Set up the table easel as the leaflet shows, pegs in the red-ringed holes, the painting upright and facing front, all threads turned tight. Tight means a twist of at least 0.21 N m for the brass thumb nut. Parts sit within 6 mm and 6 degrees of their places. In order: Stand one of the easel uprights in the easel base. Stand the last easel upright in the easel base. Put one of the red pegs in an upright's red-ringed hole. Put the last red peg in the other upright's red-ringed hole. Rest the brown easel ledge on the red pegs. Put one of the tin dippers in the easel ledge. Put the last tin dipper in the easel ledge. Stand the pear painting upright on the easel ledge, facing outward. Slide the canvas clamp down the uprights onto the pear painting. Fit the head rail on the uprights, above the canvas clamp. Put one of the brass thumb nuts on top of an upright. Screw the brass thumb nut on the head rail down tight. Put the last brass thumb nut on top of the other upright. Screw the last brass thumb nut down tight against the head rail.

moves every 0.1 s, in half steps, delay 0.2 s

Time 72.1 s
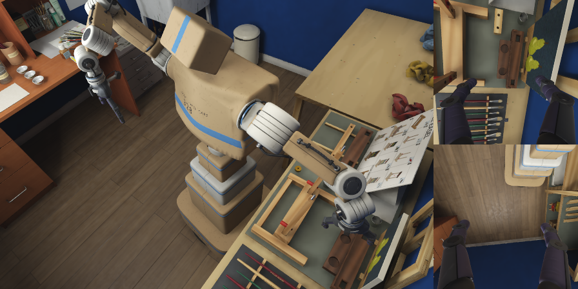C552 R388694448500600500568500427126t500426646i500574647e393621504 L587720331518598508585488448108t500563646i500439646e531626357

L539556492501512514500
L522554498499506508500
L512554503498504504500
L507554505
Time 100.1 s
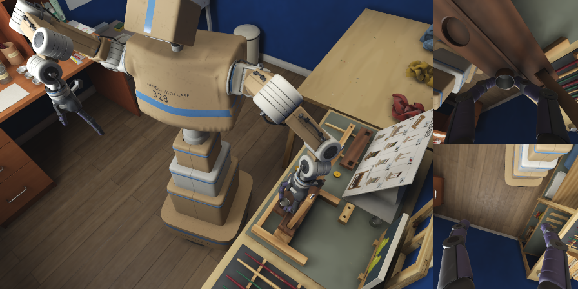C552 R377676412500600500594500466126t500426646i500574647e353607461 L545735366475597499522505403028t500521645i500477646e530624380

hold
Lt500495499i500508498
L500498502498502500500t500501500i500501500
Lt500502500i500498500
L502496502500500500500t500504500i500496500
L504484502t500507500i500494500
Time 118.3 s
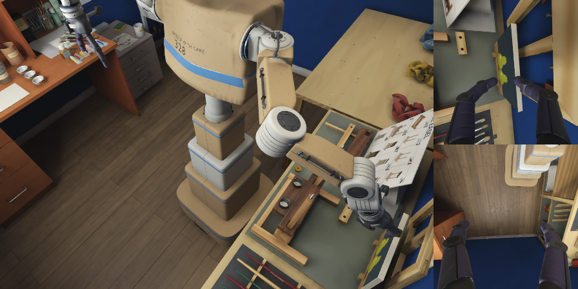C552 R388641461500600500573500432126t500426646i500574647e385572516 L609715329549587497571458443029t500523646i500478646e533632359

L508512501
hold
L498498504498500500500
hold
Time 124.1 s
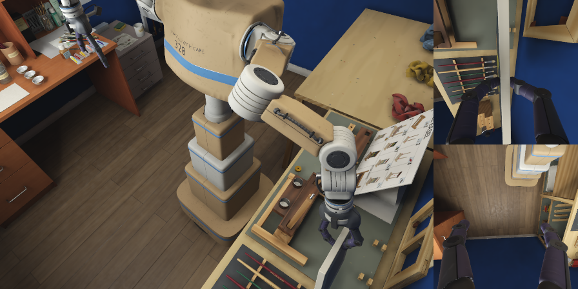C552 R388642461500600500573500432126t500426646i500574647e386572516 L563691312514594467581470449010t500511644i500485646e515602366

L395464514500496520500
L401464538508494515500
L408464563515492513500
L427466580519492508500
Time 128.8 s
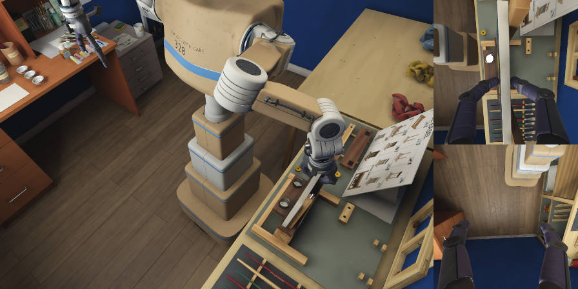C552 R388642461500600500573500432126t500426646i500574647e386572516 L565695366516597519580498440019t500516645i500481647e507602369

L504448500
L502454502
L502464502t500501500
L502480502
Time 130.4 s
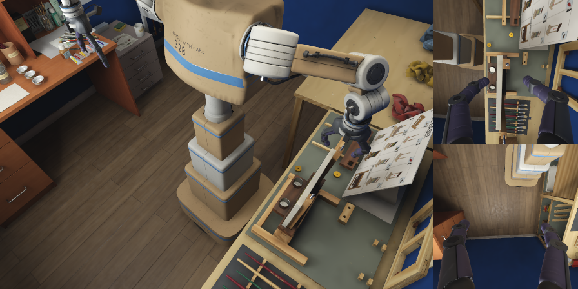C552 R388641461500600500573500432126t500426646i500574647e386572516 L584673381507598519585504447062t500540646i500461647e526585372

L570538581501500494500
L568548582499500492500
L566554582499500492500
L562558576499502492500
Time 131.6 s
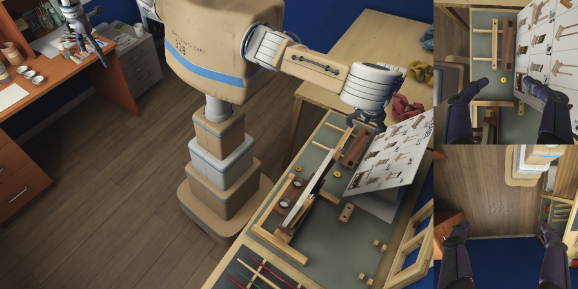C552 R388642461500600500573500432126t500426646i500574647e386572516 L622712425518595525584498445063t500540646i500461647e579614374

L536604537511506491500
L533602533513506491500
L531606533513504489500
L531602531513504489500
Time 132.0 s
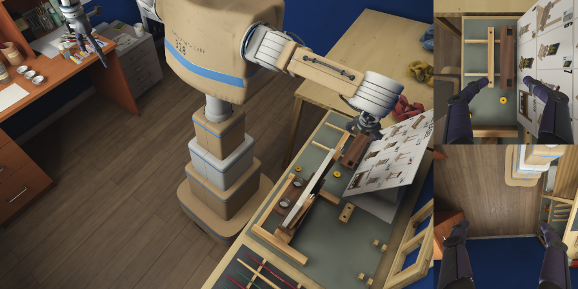C552 R388642461500600500573500432126t500426646i500574647e386572515 L630733434524591533581500442063t500540646i500461647e589628382

L529592531511504491500
L525576526507504493500
L518552518504502496500
L511534513
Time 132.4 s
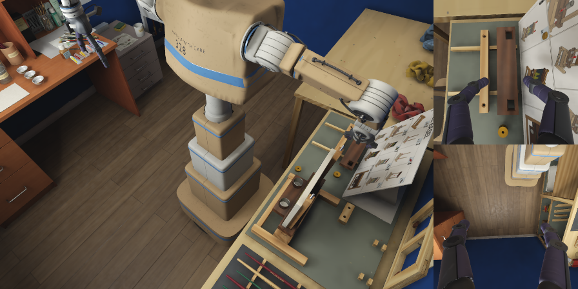C552 R388642461500600500573500432126t500426646i500574647e386572515 L636752441529587540580501440063t500540646i500461647e595643392

L507516507
hold
hold
hold
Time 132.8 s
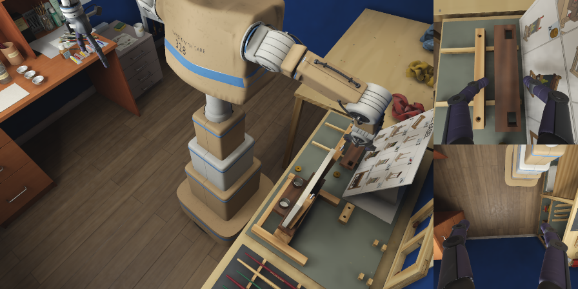C552 R388642461500600500573500432126t500426646i500574647e386572515 L637757443530586540580500440063t500540646i500461647e596647396

hold
hold
hold
L502498500
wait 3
L505514510
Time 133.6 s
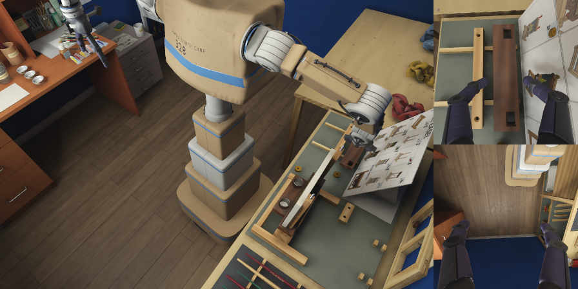C552 R388642461500600500573500432126t500426646i500574647e386572515 L638757442530586540580500440063t500540646i500461647e596647396

L510532515
L510536517
L510532515498502500500
L510526515
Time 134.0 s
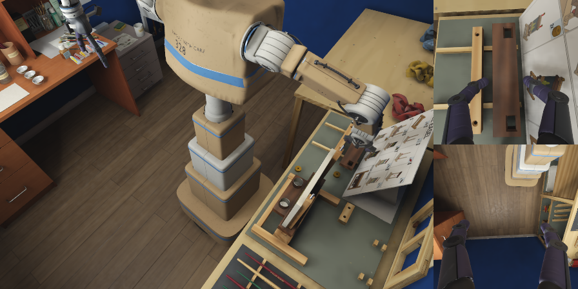C552 R388642461500600500573500432126t500426646i500574647e386572515 L639762444530586540580500440063t500540646i500461647e596652399

L507522513t500495500i500505500
L505512508
Lt500495500i500505500
Lt500495500i500501500
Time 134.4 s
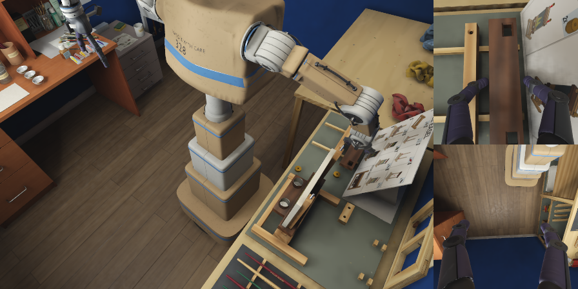C552 R388642461500600500573500432126t500426646i500574647e386572515 L641767446530587539579500439059t500538646i500463647e596657404

Lt500495500i500499500
Lt500494499i500510498
Lt500482495i500531491
Lt500470489i500548479
Lt500467487i500550477
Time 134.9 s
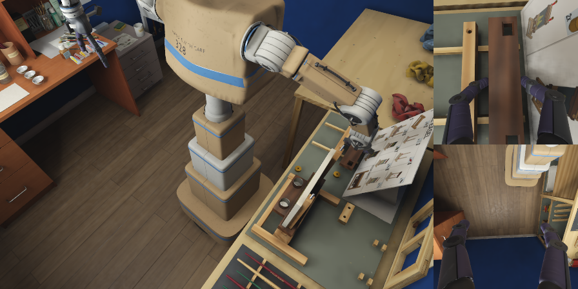C552 R388642461500600500573500432126t500426646i500574647e386572515 L641767446530587539579500439052t500533646i500464646e596657404

L500494502t500465486i500550476
L500476502t500466487i500548478
L500454500t500468488i500547479
L495434486
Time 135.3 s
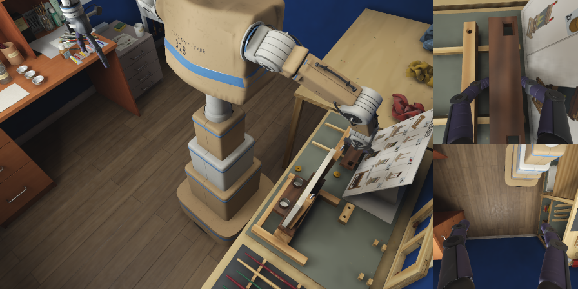C552 R388642461500600500573500432126t500426646i500574647e386572515 L641766446530587539579500439049t500532645i500467646e596656403

L489422471500500504500t500469488i500546480
L485410453501502506500t500469489
L484404443499504506500i500545481
L482402436499504506500
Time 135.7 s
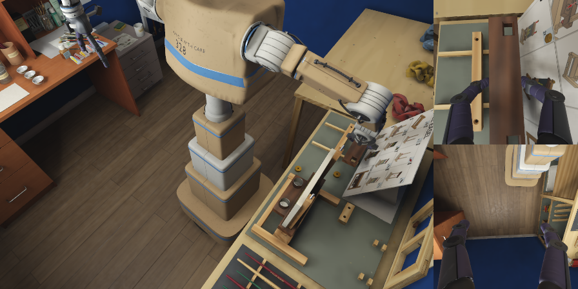C552 R388642461500600500573500432126t500426646i500574647e386572515 L639751441529587539579501439049t500532645i500467646e595643393

L482402436499502506500
L482404437501502508500
L482402437501504508500
L482402436501504508500
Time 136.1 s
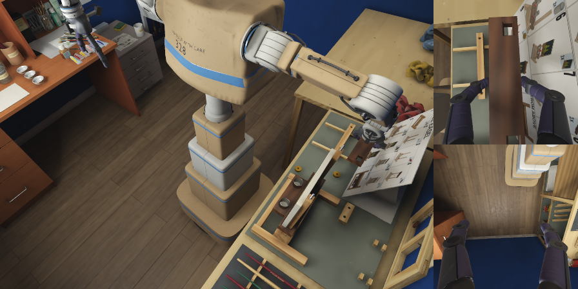C552 R388642461500600500573500432126t500426646i500574647e386572515 L635732427527589537577503437049t500532645i500467646e588626380

L482404437499502506500e447426469
L482404436499502506500e447428477
L478404436499502508500e444430481
L472408438501502508500e440436486
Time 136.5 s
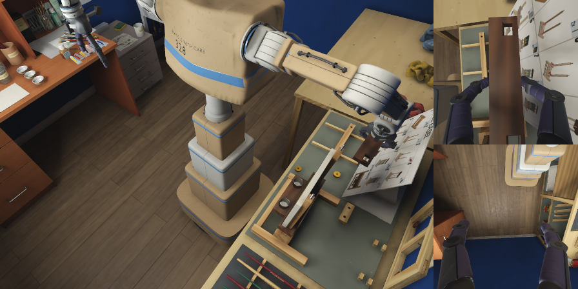C552 R388641461500600500573500432126t500426646i500574647e386572516 L631713413524590536576506435049t500532645i500467646e576610373

L466410437503502506500
L455412436503502506500
L448416439505500506500
L438422442505498506500
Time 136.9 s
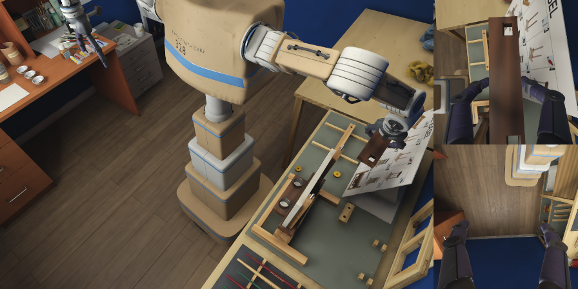C552 R388642461500600500573500432126t500426646i500574647e386572516 L624695400521591537574510434049t500532645i500467646e563597371

L432430442506498503500
L424432443506498503500
L420438446508496503500
L416442446506496503500
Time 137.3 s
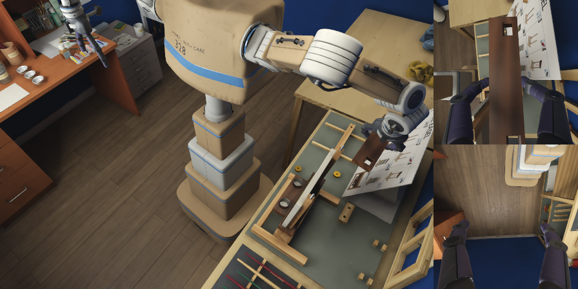C552 R388642461500600500573500432126t500426646i500574647e386572516 L612682389519590540574514435049t500532645i500467646e551590370

L414444446506496501500
L410448445504496500500
L408456447504496498500e450470527
L404464447501496494500
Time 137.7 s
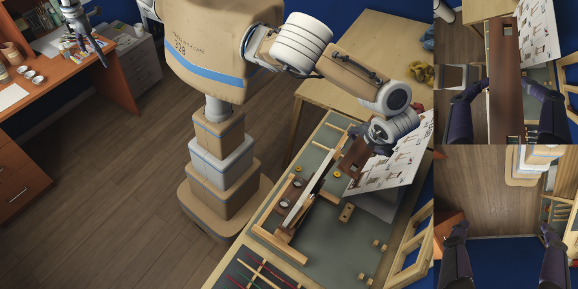C552 R388642461500600500573500432126t500426646i500574647e386572516 L595670377517588545576517437049t500532645i500467646e536583373

L407474451501496492500
L416494460499498494500
L431514469499498494500
L460526484
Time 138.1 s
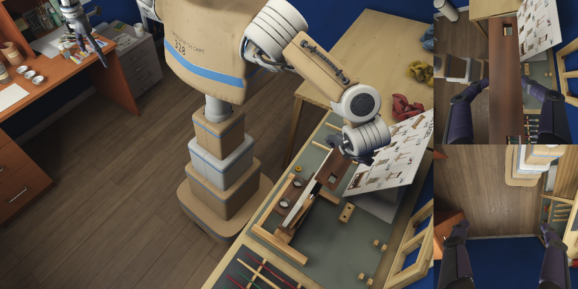C552 R388642461500600500573500432126t500426646i500574647e386572516 L576664366521586546578514439049t500532645i500467646e525578378

L482528498
L496516504
hold
hold
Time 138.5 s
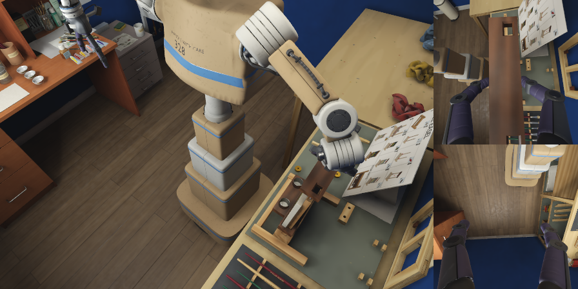C552 R388641461500600500573500432126t500426646i500574647e386572516 L568670363522586546579512440049t500532645i500467646e521580378

hold
hold
hold
hold
hold
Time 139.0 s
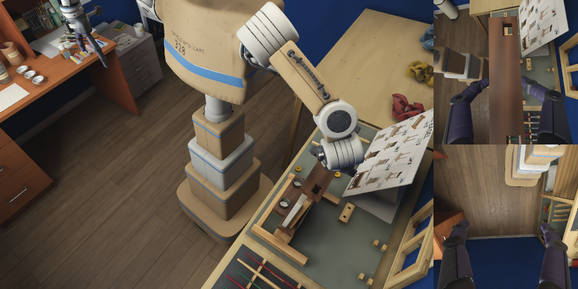C552 R388642461500600500573500432126t500426646i500574647e386572516 L568670363522586546579512440049t500532645i500467646e521580378

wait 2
L499496506
hold
L500496504
hold
L500500502
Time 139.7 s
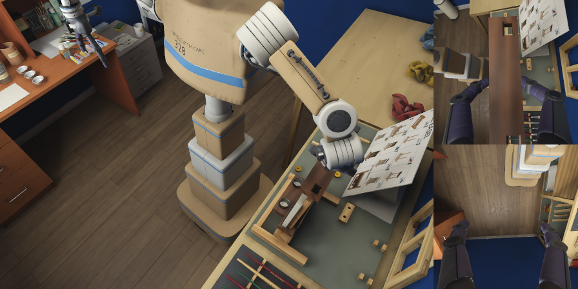C552 R388642461500600500573500432126t500426646i500574647e386572516 L568670363522586546579512440049t500532645i500467646e521580378

L498512504498500500500
L497526506
L497534508
L497534506498500498500
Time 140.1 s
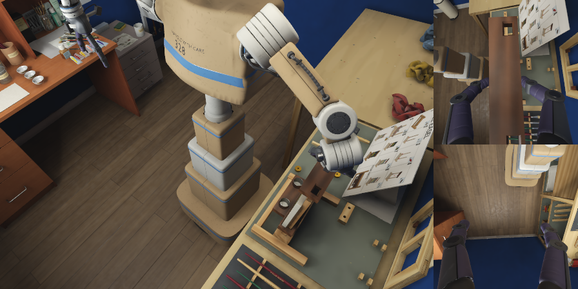C552 R388641461500600500573500432126t500426646i500574647e386572516 L568673363522586546579512439049t500532645i500467646e521581377

L497528506
L499520506
L498514504
L498514504
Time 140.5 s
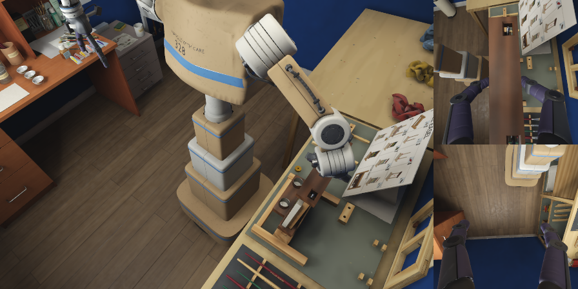C552 R388642461500600500573500432126t500426646i500574647e386572516 L567680364523586545579511439049t500532645i500467646e520584374

L498514504
L498516504
L497520506
L497522506
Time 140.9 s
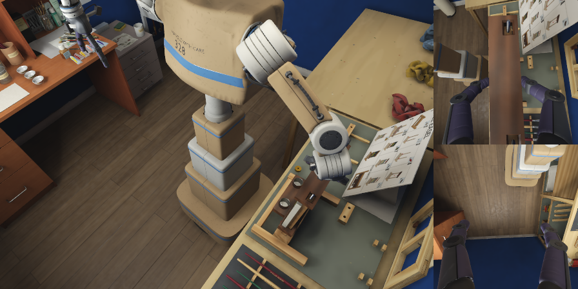C552 R388641461500600500573500432126t500426646i500574647e386572516 L567683364523586545579511439049t500532645i500467646e520586373

L497522506
L498518504
L498510504
hold
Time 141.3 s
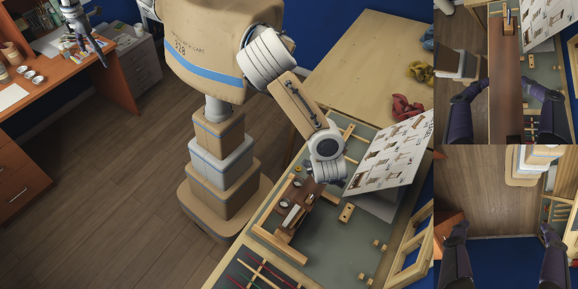C552 R388642461500600500573500432126t500426646i500574647e386572516 L566689365523586545579511439049t500532645i500467646e520589371

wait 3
L500498502t500484496i500525494
Lt500501500i500501500
Lt500502500i500498500
L500498504500498500500t500504500i500496500
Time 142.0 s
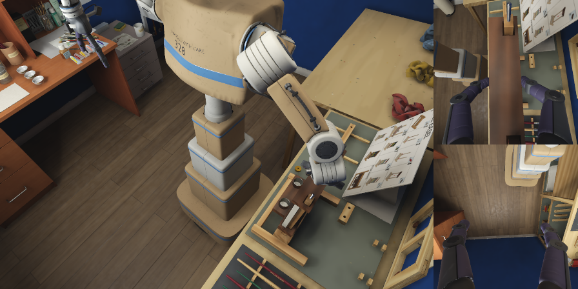C552 R388641461500600500573500432126t500426646i500574647e386572516 L566689365523586545579511439049t500532645i500466646e520590370

Lt500507500i500494500
L500494504500500500500t500507500i500494500
L502482502t500505500i500497500
L502466502t500501500
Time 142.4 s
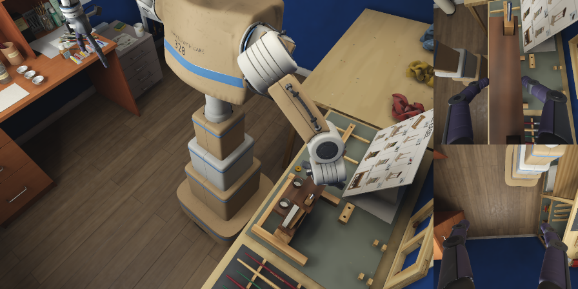C552 R388642461500600500573500432126t500426646i500574647e386572516 L566690365522586545579511440061t500538646i500461646e521590370

L504454500
L506448501
L504454502
L504464502
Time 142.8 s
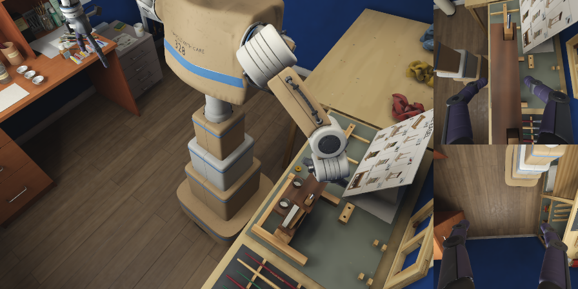C552 R388642461500600500573500432126t500426646i500574647e386572516 L567684364522586545579511440065t500541646i500459646e520587372

L502480502
hold
hold
hold
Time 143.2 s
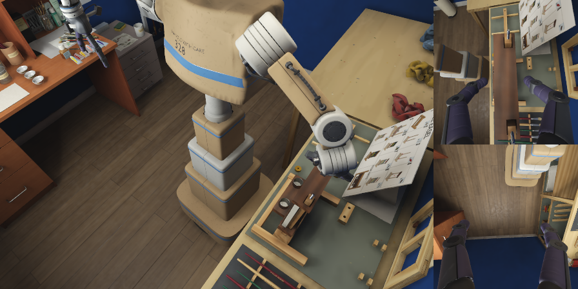C552 R388642461500600500573500432126t500426646i500574647e386572516 L568677364522586545579511440065t500541646i500459646e520583375

hold
L516498521496500502500t500488500i500512500e508492503
L534500539494500505500e515488505
L554502561493500507500t500488500i500512500e522488504
L566504574493498509500t500497500i500503500e530492501
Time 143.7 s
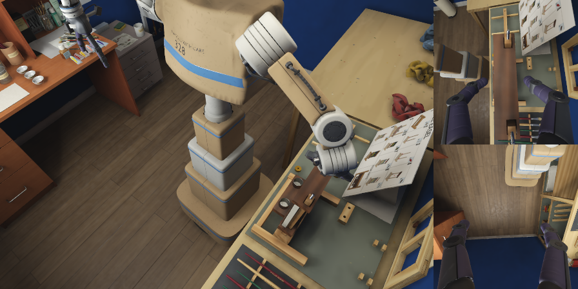C552 R388642461500600500573500432126t500426646i500574647e386572516 L569677365522587545579511440062t500539646i500461646e520583375

L575506583491498509500t500491498i500513497e544492500
L577508587491498509500t500496500i500504500e556494498
L575510585491498507500i500504501
L573516587491496507500t500492498i500512497
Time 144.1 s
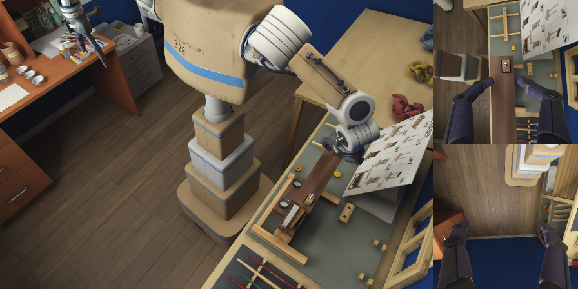C552 R388641461500600500573500432126t500426646i500574647e386572516 L583679381515591539579513440034t500525645i500475645e531580376

L569526590493496507500t500480493i500529488
L565534588495496507500t500501501i500499501
L561544584496494504500
L557550585498492504500e599540504
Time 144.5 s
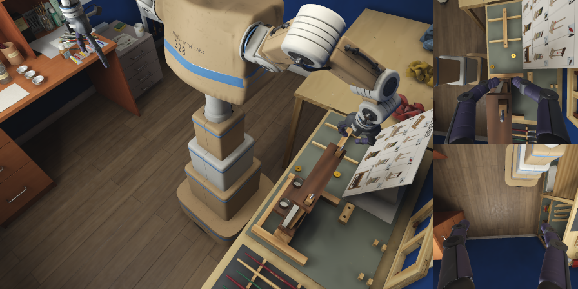C552 R388642461500600500573500432126t500426646i500574647e386572516 L598684398509594534580514441003t500512642i500493641e549583375

L550556581500492504500e595548509
L546564582500492502500i500497500
L542568578500494500500
L538572575500494500500e575590507
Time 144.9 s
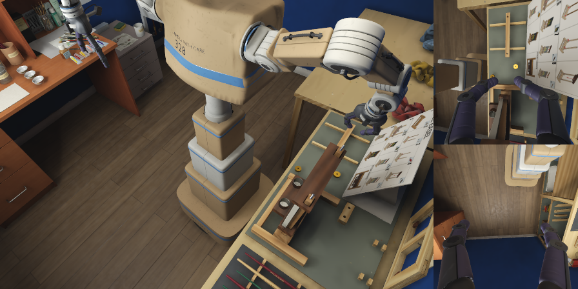C552 R388642461500600500573500432126t500426646i500574647e386572516 L609696415503594533582517446030t500524646i500477647e570593377

L533578573e569598511
L531580569498498496500
L529586567493500495500
L524588564493504493500
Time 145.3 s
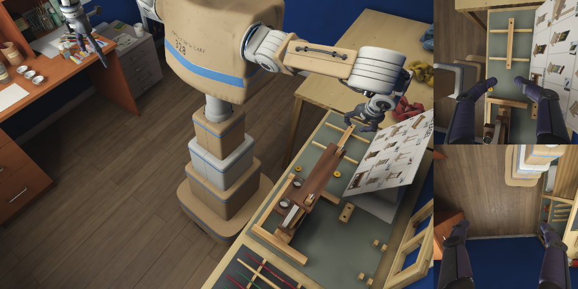C552 R388641461500600500573500432126t500426646i500574647e386572516 L616709428501594534584518449031t500524646i500477647e581607378

L520590560491506491500
L517592555489508489500
L517594555489510489500
L515594551489510489500
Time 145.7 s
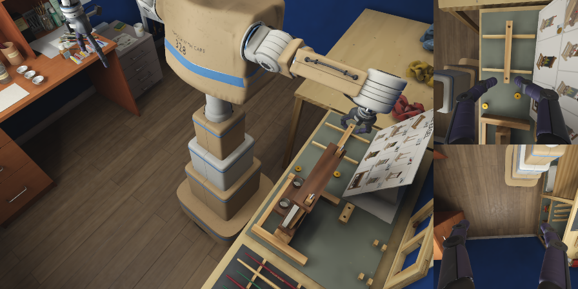C552 R388642461500600500573500432126t500426646i500574647e386572515 L622731442506596529584511446031t500524646i500477647e593633388

L515590547491508489500
L514576537493506491500e509564551
L510556523495504494500
L507534513
